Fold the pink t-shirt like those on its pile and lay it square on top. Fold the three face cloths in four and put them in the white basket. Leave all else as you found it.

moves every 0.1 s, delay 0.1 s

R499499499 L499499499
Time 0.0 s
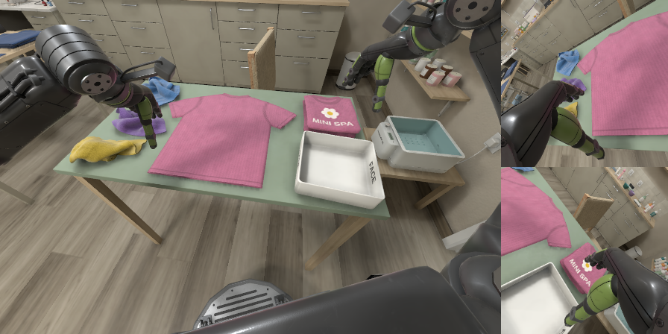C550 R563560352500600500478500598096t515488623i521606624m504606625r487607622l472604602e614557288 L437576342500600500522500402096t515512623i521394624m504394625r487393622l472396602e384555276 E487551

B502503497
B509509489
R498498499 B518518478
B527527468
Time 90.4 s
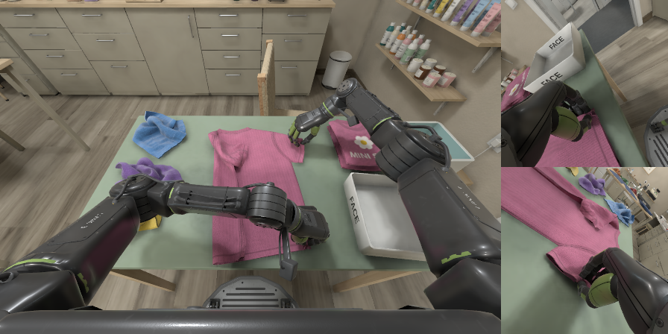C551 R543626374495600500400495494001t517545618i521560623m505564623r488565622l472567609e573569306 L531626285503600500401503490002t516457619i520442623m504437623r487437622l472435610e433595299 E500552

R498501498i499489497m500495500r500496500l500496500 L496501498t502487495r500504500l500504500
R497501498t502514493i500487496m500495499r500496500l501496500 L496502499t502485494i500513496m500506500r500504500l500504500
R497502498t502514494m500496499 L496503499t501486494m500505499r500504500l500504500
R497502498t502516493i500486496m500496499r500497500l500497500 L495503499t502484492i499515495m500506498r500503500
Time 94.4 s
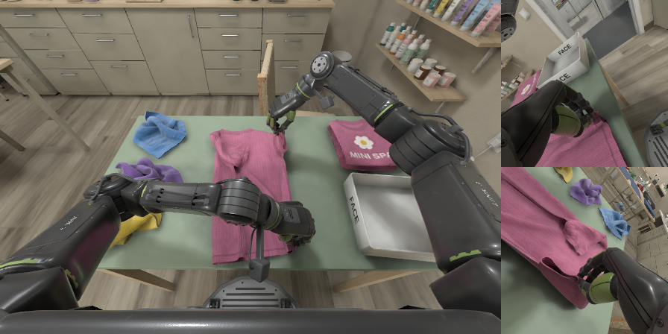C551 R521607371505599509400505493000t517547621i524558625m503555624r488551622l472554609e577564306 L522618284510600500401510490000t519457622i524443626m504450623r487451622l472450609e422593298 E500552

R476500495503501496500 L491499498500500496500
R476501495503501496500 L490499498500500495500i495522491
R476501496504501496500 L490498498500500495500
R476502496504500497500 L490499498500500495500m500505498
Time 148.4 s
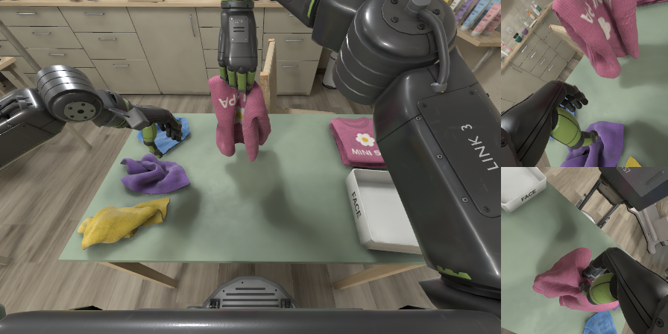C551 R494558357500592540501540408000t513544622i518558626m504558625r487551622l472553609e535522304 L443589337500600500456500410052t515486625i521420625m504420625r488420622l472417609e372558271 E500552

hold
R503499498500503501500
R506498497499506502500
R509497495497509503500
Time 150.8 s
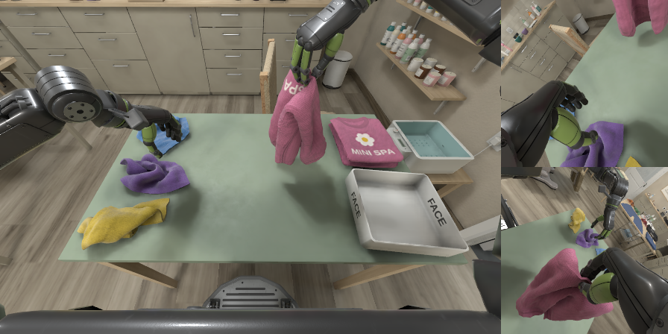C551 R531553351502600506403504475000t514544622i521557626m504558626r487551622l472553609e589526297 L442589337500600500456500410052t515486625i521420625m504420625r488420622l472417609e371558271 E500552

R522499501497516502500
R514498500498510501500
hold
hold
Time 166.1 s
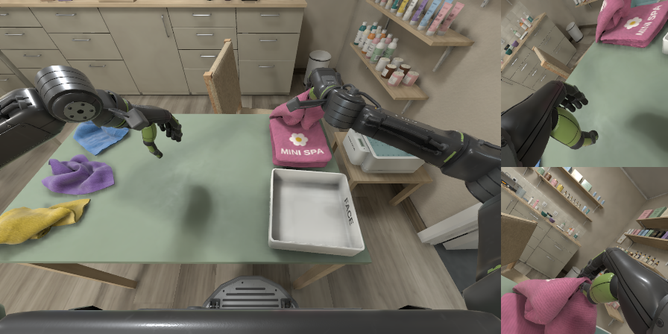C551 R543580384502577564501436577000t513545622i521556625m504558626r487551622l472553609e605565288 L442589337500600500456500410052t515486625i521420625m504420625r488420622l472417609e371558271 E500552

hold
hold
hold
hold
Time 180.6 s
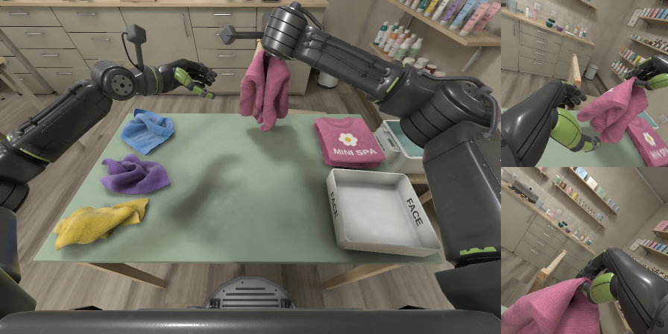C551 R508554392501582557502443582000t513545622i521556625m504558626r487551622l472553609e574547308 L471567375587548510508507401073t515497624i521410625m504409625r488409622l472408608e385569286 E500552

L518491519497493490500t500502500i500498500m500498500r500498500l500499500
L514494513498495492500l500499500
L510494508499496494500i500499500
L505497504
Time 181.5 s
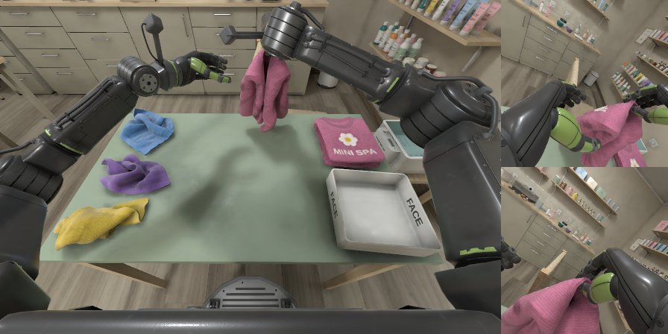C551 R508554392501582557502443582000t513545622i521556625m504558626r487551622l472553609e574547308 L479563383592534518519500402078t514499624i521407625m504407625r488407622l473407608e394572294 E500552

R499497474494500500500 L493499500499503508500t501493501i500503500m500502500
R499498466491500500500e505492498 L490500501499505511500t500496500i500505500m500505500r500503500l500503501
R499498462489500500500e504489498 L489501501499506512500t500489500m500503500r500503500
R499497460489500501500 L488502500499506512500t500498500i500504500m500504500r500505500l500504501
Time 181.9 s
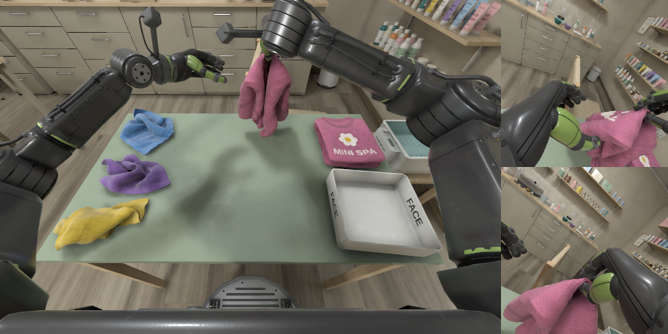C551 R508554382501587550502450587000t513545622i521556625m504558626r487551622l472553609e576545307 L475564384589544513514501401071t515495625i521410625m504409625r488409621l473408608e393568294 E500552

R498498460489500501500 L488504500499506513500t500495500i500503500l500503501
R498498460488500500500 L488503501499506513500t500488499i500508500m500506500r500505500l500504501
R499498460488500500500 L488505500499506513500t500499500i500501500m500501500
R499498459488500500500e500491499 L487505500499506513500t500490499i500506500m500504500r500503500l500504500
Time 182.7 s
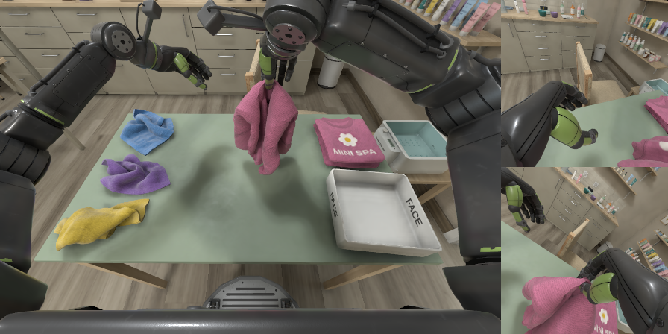C551 R506554348500598520502480598000t513545622i521556625m504558626r487551622l472553609e578538305 L464570384568573498496500400051t515484624i521419625m504417625r488417621l473416609e395560297 E500552

R499501460487500500500e503475492 L486511498501506513500t500495500i500502500m500500499
R499501460488500501500e503475491 L486512498501506513500t500498500i500502500m500503500r500502500l500502500
R499501462488500501500e503475490 L486513497501505512500t500494500i500503500m500503500
R499500464489500500500e502475489 L487512497502505512500t499500500m500503500r500502500l500501500
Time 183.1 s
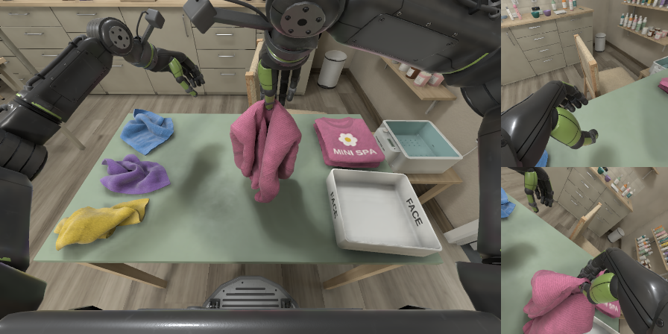C551 R505555331500600502502498600000t513545622i521556625m504558626r487551622l472553609e580526302 L457575384552585494488501401051t515485624i521420625m504419625r488420621l473418609e395558298 E500552

R499500472491500500500e502480490 L490510498501504509500t500496500i500502500m500499500r500501500l500501500
R500500481494500500500e502485492 L493506498501502506500t500502500i500500499m500501500
R500500490e501492496 L498502499501501503500i500499500
R501499497499500500500e500498499 L500500499i500499500
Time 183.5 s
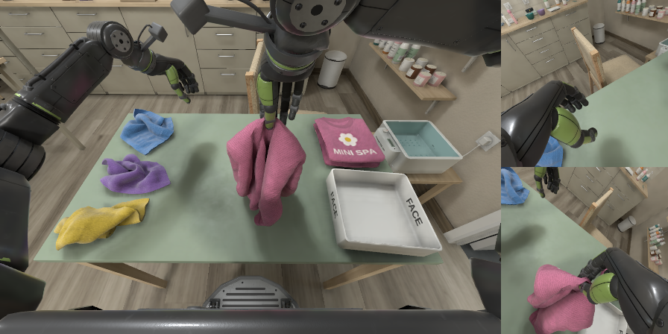C551 R504556317500599488502512599000t513545622i521556625m504558626r487551622l472553609e581517298 L451581384538592492481500402045t515482624i521423625m504421625r488422621l473419609e395557298 E500552

R501499499
hold
hold
hold
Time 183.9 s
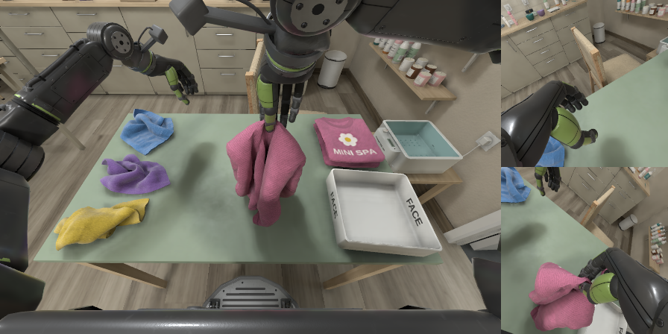C551 R504556315500599486502514599000t513545622i521556625m504558626r487551622l472553609e581516297 L450582384537593493481500402047t515484624i521422625m504422625r488422621l473420609e394557297 E500552

L502498499
L502498499
hold
hold
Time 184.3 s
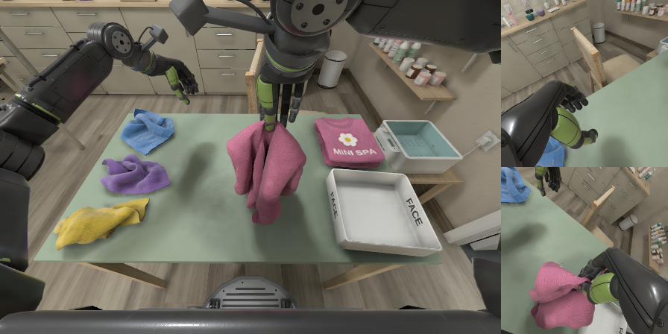C551 R504556315500599486502514599000t513545622i521556625m504558626r487551622l472553609e581516297 L450582384537593493481500402047t515484624i521422625m504422625r488422621l473420609e395557297 E500552

hold
R501503506
R501508514
R501513522501500500500
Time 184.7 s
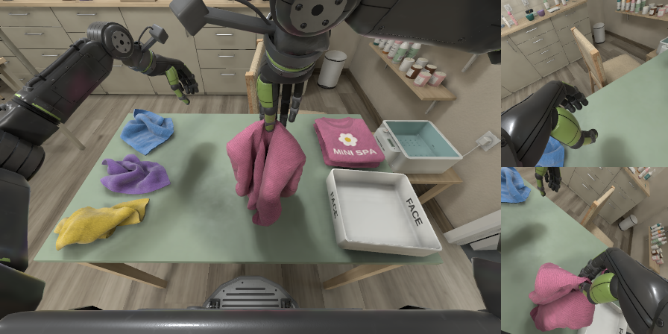C551 R504557316500599486502514599000t513545622i521556625m504558626r487551622l472553609e581517298 L450582384537593493481500402047t515484624i521422625m504422625r488422621l473420609e395557298 E500552

R501515529503500500500
R501514532
R501512533502500500500
R501510534503500501500e498508504
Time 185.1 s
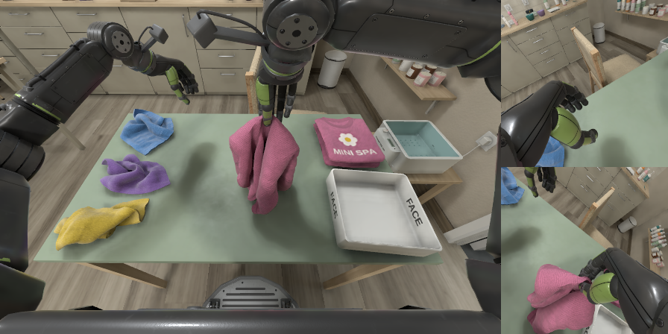C551 R504563328500599488502512599000t513545622i521556625m504558626r487551622l472553609e580522300 L450582384537593493481500402047t515484624i521422625m504422625r488422621l473420609e395557297 E500552

R502509534503500501500
R502510533503500500500
R502513532503500500500
R501515532503500500500
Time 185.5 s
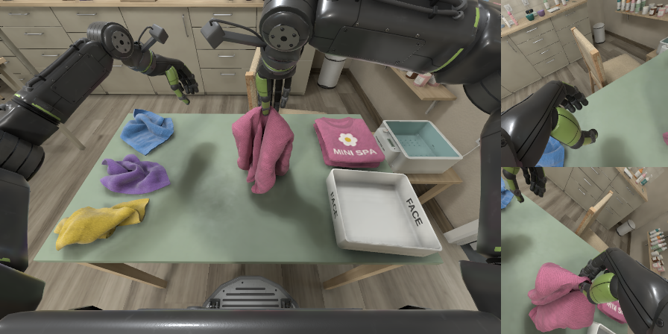C551 R505567342500600491502509600000t513545622i521556625m504558626r487551622l472553609e579526302 L450582384537593493481500402047t515484624i521422625m504422625r488422621l473420609e394557297 E500552

R501517530503500500500
R501514524
R502510516
R501505507
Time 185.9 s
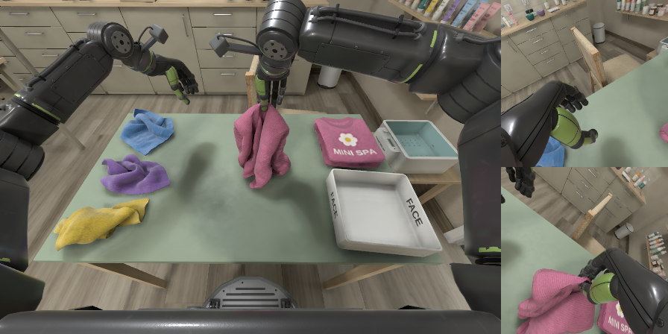C551 R505575356500600495502505600000t513545622i521556625m504558626r487551622l472553609e576532305 L450582384537593493481500402047t515484624i521422625m504422625r488422621l473420609e394557297 E500552

R501501501501500500500
hold
hold
hold
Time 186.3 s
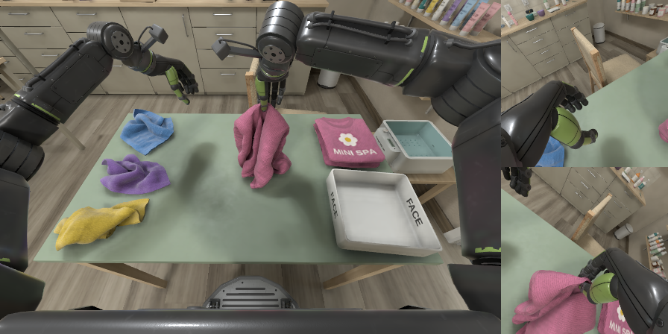C551 R505577359500600495502505600000t513545622i521556625m504558626r487551622l472553609e576533305 L450582383537593493481500402047t515484624i521422625m504422625r488422621l473420609e394557297 E500552

hold
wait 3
R501503504501500500500
R501509510
R501516516502501500500e495508503
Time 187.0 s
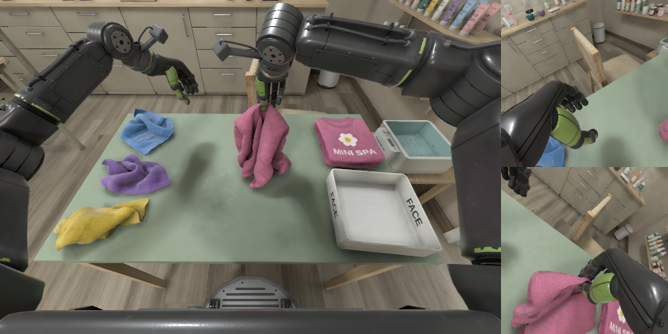C551 R505578361500600496502504600000t513545622i521556625m504558626r487551622l472553609e576533305 L450582384537593493481500402047t515484624i521422625m504422625r488422621l473420609e394557297 E500552

R501521521503501501500e492511505
R502524523e492513505
R502525522503500500500e492516505
R501525521e490516505
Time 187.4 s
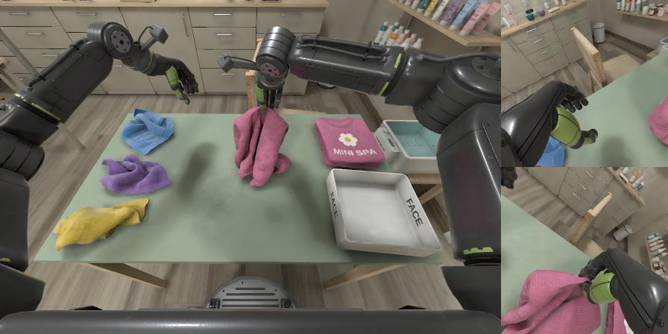C551 R505588371499600499503501600000t513545622i521556625m504558626r487551622l472553609e573538307 L450581384537593493481500402047t515484624i521422625m504422625r488422621l473420609e395557297 E500552

R501526520503500500500
R501526519504500500500
R502528518504500500500
R502528517503500500500
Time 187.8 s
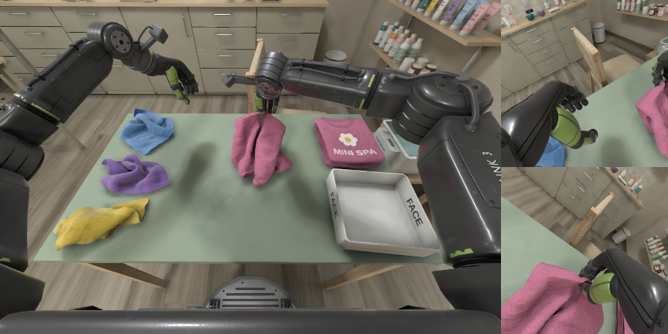C551 R505600380500600503503497600000t513545622i521556625m504558626r487551622l472553609e569545309 L450581383537593493481500402047t515484624i521422625m504422625r488422621l473420609e394557297 E500552

R501529516503500500500
R501530514503500500500
R501529511503500500500
R501523508503500501500e493513500
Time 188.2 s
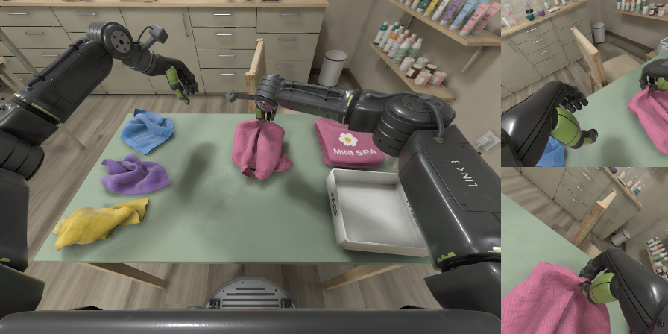C551 R505611387500600506502494600000t513545622i521556625m504558626r487551622l472553609e565553310 L450581383537593493481500402047t515484624i521422625m504422625r488422621l473420609e394557297 E500552

R501516505
R501508501501500500500
hold
hold
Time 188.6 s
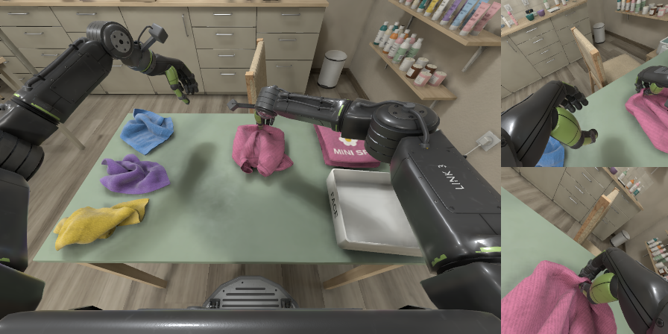C551 R506619389500600509502491600000t513545622i521556625m504558626r487551622l472553609e563557310 L450581383537593493481500402047t515484624i521422625m504422625r488422621l473420609e394557297 E500552

hold
hold
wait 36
L503501493500503501500
L505504486501506502500t500499500r500501500l500501500
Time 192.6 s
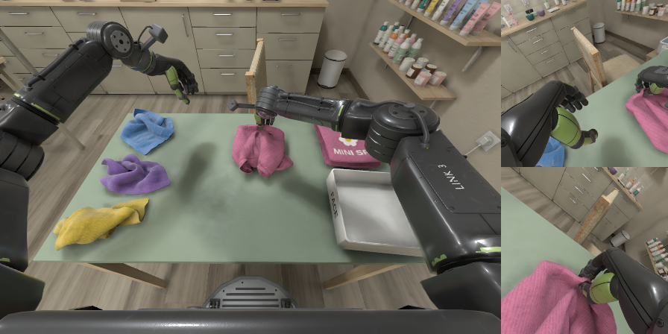C551 R506619389500600509502491600000t513545622i521556625m504558626r487551622l472553609e563557310 L451581383537593493480500402047t515484624i521422625m504422625r488422621l473420609e394557297 E500552

L508508478502510503500i500501500m500501500e491502493
L510512472502513504500m501500500
L511513470502515504500t500495500i500503500m500501500
L512513469502515504500t500499500i500501500r500501500
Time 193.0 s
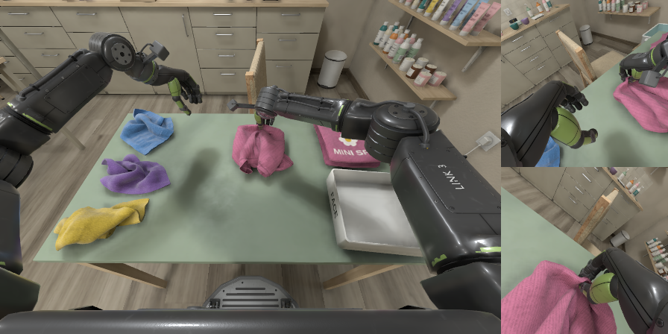C551 R506619389500600509502491600000t513545622i521556625m504558626r487551622l472553609e563557310 L453586373530595490464501407046t515483624i521423625m504423625r488422621l472420609e390559294 E500552

L512512469502515504500
L512512470503515504500m500501500l500501500
L511513470503515504500
L511512469502515503500t500499500i500501500r500501500l500501500
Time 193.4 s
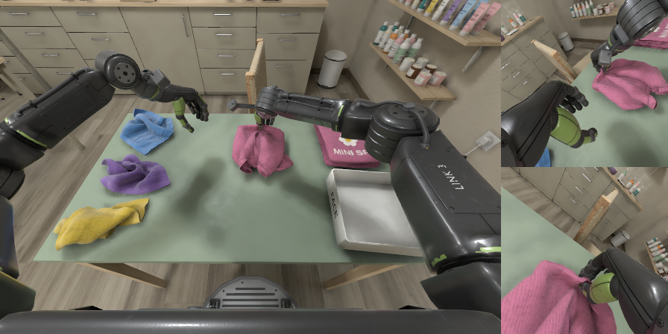C551 R506619389500600509502491600000t513545622i521556625m504558626r487551622l472553609e563557310 L457592362523597488447502416044t515482624i521424625m504423625r488423621l472421609e386562290 E500552

L511512469502515503500t500499500
L512512470502515504500l500501500
L511513470502515504500m500501500
L511513471502514504500
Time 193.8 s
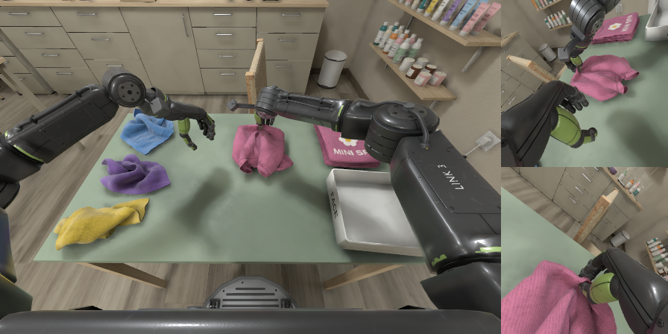C551 R506619390500600509502491600000t513545622i521556625m504558626r487551622l472553609e563557310 L462598347514598488427502432043t515482624i521425625m504424625r488424622l472422609e384565286 E500552

L509510476502512503500e498502497
L506506483501508502500e499499499
L503502491500504501500
L502500496
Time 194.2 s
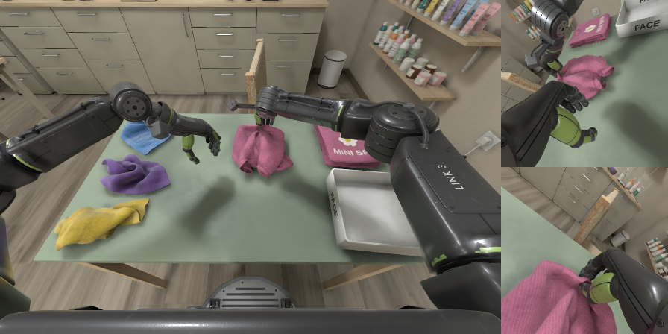C551 R506619390500600509502491600000t513545622i521556625m504558626r487551622l472553609e563557310 L464602339508599488418500443042t515482624i521425625m504425625r488424622l472422609e382566285 E500552

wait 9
Rt506522489i499484493m500490495l500501500
Rt504508497i499492497m500495498r500505500l500505500
Rt502493501i499502499m500501499r500507500l500507500
Rt502488503i498505500m500502500r500510500l500505499
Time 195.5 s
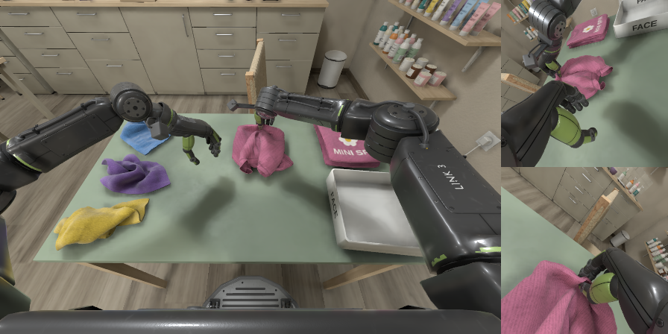C551 R506619390500600509502491600000t513545622i523556626m504558626r487552622l472554609e563557310 L465603338508599488417500445042t515482624i521425625m504425625r488424622l472422609e382566285 E500552

Rt502487503m500503499r500506500l500506500
Rt502491502i500504500
Rt500497500i500501500m500501500l500504500
Rr500501500
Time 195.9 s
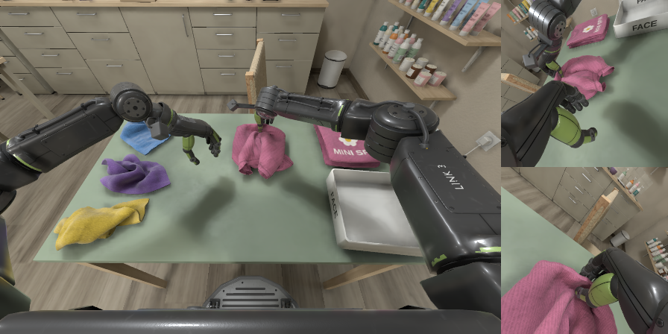C551 R506619390500600509502491600012t515533625i521560625m504560625r487561622l472561609e563557310 L465603338508599488417500445042t515482624i521425625m504425625r488424622l472422609e382566285 E500552

Rt500495499i500506500m500506500r500507500l500507500
Rt500495500
Ri500505500
hold
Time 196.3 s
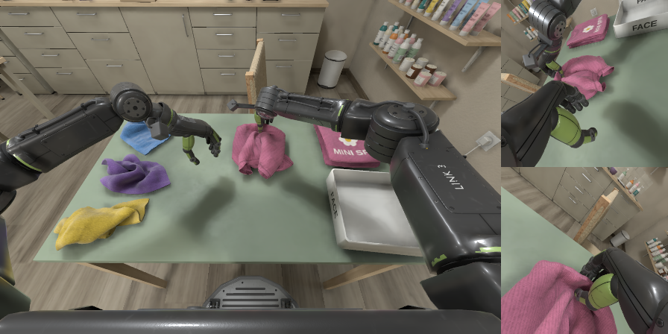C551 R506619390500600509502491600021t515529624i521565625m504565625r487566622l472568609e563557310 L465603338508599488417500445042t515482624i521425625m504425625r488424622l472422609e382566285 E500552

Rt500497500i500502500m500502500r500502500l500503500
hold
Rl500502500
hold
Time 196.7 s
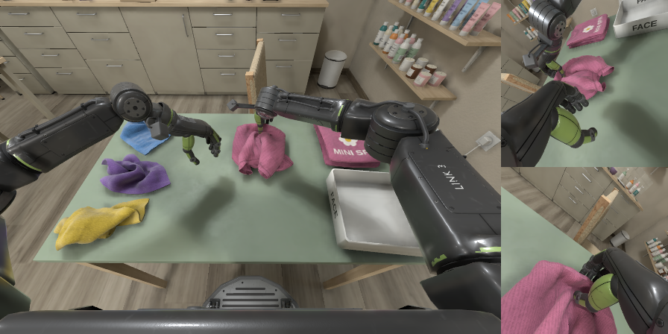C551 R506619390500600509502491600028t515525624i521568625m504568625r487569622l472571609e563557310 L465603338508599488417500445042t515482624i521425625m504425625r488424622l472422609e382566285 E500552

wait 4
R501498499t500499500i500501500m500501500r500501500l500501500 L501499501
R501492499 L501499507501496500500
R502484499500499501500t500498500i500502500m500502500r500502500l500502500 L502499515501492499500t500501500i500499500m500499500r500499500l500499500
R503477499500498502500 L503499525501488498500
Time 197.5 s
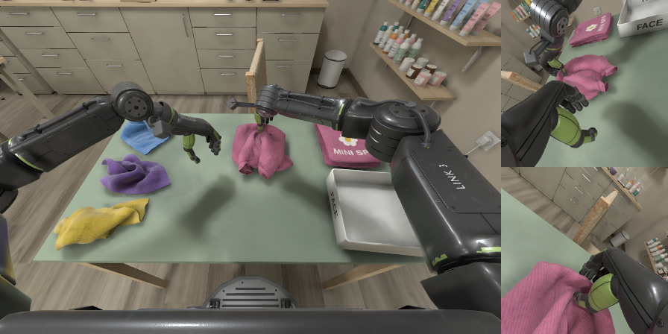C551 R506617390500600509502491600030t515524624i521569625m504569625r487570622l472572609e563557310 L465603341509599489419500441042t515482624i521425625m504425625r488424622l472422609e383566285 E500552

R504475498500497503500t500497500i500503500m500503500r500503499l500503500 L504499533501485498500t500502500i500498500m500498500r500498500l500498500
R505477498500497503500l500502500 L505498535501484498500
R507483497500497503500t500496500i500504500m500504500r500504500l500504500 L506499534501484497500t500502500i500498500m500498500r500498500l500498500
R510490496500496504500 L508500534501483497500
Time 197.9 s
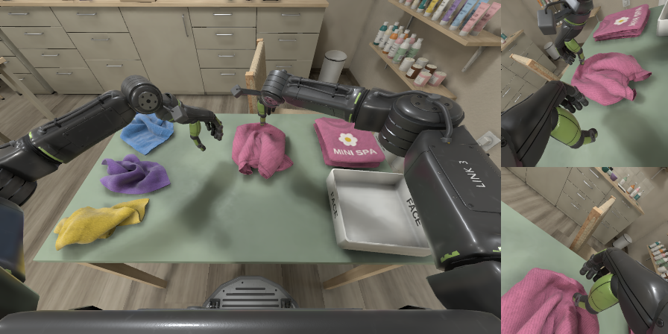C551 R507608389495599509498491600035t515522624i521572625m504572625r487573621l472575609e568553309 L467603355514599492434503425045t515483624i521423625m504423625r488422621l472420609e387567290 E500552

R513494495499495505500t500495500i500504500m500504500r500504500l500504500 L511500534501483498500t500502500i500498500m500498500l500498500
R518496494499494506500e523499494 L516500533502483499500i500499500r500499500
R522497493499494506500t500495500i500504500m500504500r500504500l500504500 L521501532502483499500t500502500i500498500m500498500r500498500e527500519
R526498491499494506500 L526502531502483498500i500499500l500499500e532499521
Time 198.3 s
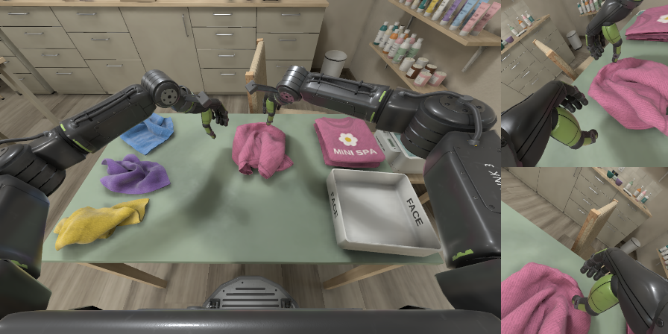C551 R512606387489599508492491599043t515517624i521576625m504576625r487577621l472579609e577552307 L471603369519598496453506412049t515485624i521421625m504421625r488421621l472418609e396568296 E500552

R527498490499494506500t500497500i500503500m500503500r500503500l500503500 L529503530502484498500t500502500i500499500
R524499492500495505500i500502500 L526503524501487499500
R518499494500497504500 L520502517501490499500
R509499496 L510500508
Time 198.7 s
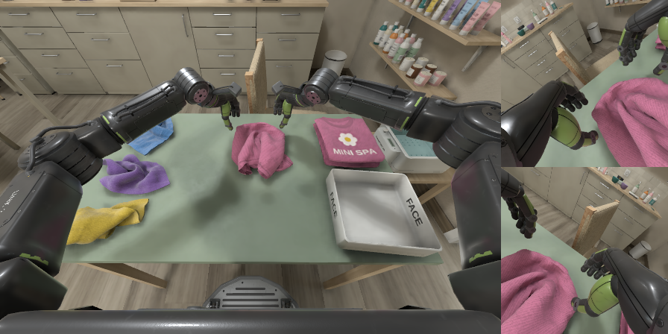C551 R523605384479598506484491598050t514514624i521580625m504580625r487580621l472582609e589553301 L483605383522598503476508403052t515487624i521420625m504420625r488419621l472418609e410568304 E500552

hold
hold
hold
hold
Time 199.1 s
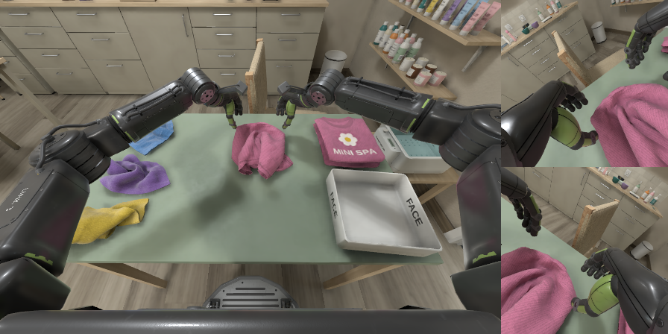C551 R524605383478597505484491598051t515514624i521580625m504580625r487580621l472582609e591554300 L485605384522597504479509403052t515487624i521420625m504420625r488419621l472418609e413568306 E500552

hold
L499499499
R499499499
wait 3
R499499499500501501500 L500499500500499500500
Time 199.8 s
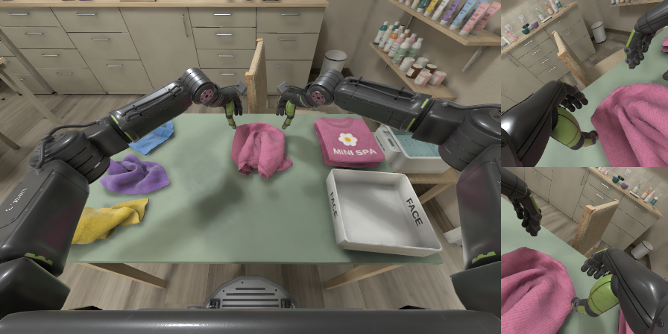C551 R524605383478597505484491598051t515514624i521580625m504580625r487580621l472582609e591554300 L485605384522597504479509403052t515487624i521420625m504420625r488419621l472418609e413568306 E500552

R499499499500502501500 L500499501500498499500t500499500
R500499499500504502500 L500499501500497498500
R500499498501506503500i500499500 L500500502500496497500t500498500i500501500r500501500
R500499498501508504500 L501500503500495497500t500499500m500501500
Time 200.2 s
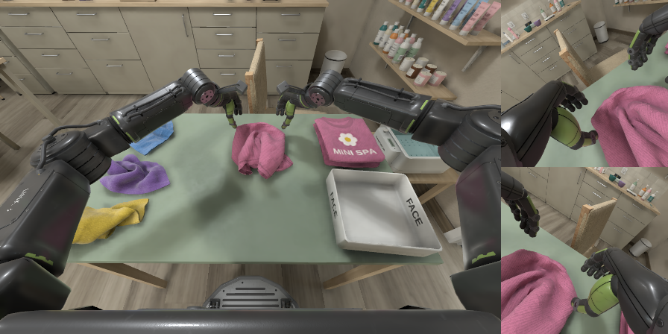C551 R524605384477597506487491599051t515514624i521580625m504580625r487580621l472582609e591554300 L485605385523597504481509402051t515486624i521420625m504420625r488419621l472418609e413568306 E500552

R500499499501509504500t501502500r500499500l500499500 L501500503500495496500m500500501l500501500
R501500500500510504500t500501500m500499500 L500500503500495496500m500501500
R501500500500510504500t500501500m501500500 L500501503500494496500t500499500r500501500
R500500499501509504500m500499500 L501500503500494496500m500501500
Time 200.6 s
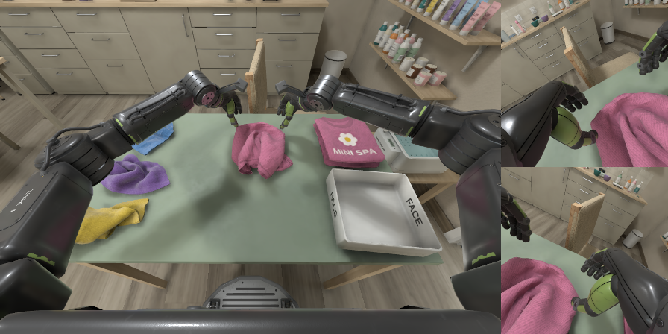C551 R524606384471595511503490599049t515515624i521579625m504579625r487580621l472582609e592556299 L485606387529596506490509401050t515486624i521421625m504420625r488420621l472418609e414570306 E500552

R500500499501509504500t500501500r500499500l500499500 L501500502500494496500l500501500
R500501499501510504500t500506500i500497500m500499500 L501501502500495495500t500495500i500503500m500502500
R499501499501510504500t500500501i500500501e498501501 L501502502500495496500t501500500i500501500m500501500r500501500
R499501499501509504500t500504500i500498500m500498500 L501502502500494496500t500496500i500503500m500502500
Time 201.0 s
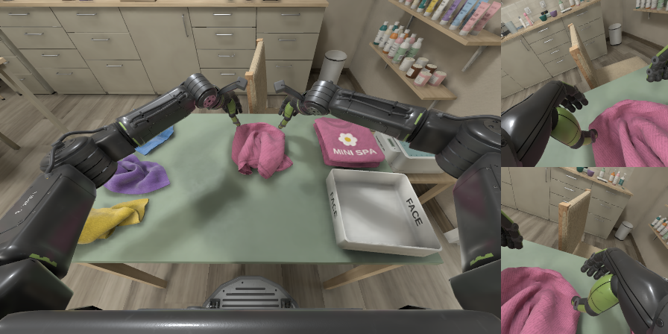C551 R524606384468593516516489598048t515516624i521579625m504579625r487579621l472581609e592558299 L486606388534594508499509400048t515484624i521421625m504421626r488421622l472419609e415572305 E500552

R499500500501509504500t500499500m500499500r500499500l500499500 L501502502500494496500t500501500i500501500m500501500r500501500l500501500
R499502499500510504500i500499500 L501502501500494496500
R499502499500510504500m500499500 L501502501500494496500t500501500r500501500l500501500
R500502499501509504500 L501502501500495496500
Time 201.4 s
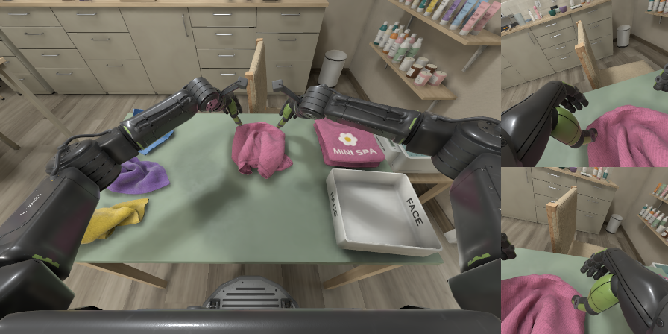C551 R524607385465591522531489594044t515517624i521577625m504578625r487578622l472580609e591559299 L487608390539592511508509401045t515483624i521424625m504423625r488422622l472420609e416574305 E500552

R500502500501509504500t500501500i500499500m501500500r500499500l500499500 L501503501500495496500t500499500i500501500m500501500r500501500l500501500
R499503500501509504500t501500500m500499500 L501503500500495496500
R499504500501510504500t500501500i500498500m500499500 L501504500500495496500
R499503499501509504500i500499500 L502507500e504503500
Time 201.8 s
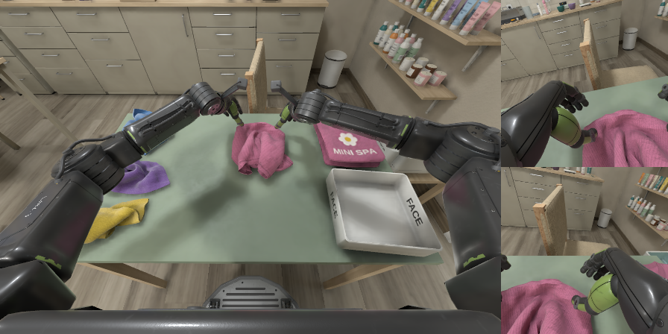C551 R523609385462588529546491588044t515517624i521577626m504577625r487577622l472579609e590562300 L487609391544589515518508402044t515482624i521424625m504424625r488423622l472421609e417576304 E500552

R499504499500508504500 L502510500e504502500
R499511500500505502500 L502514500i500499500e505505499
R498518501 L502517500e505508498
R497520500 L501516500e505508499
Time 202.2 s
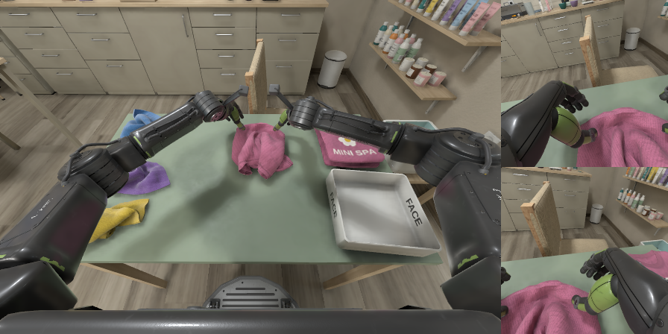C551 R523612386461586533555493583043t515518624i521576626m504576625r487577622l472579609e588565300 L488615391545588515519507402043t515482624i521424625m504424625r488423622l472421609e418578304 E500552

R497520500 L501515500e505507499
R498515500 L501510499e504505499
R499511499 L501507499e503503499
R500505499
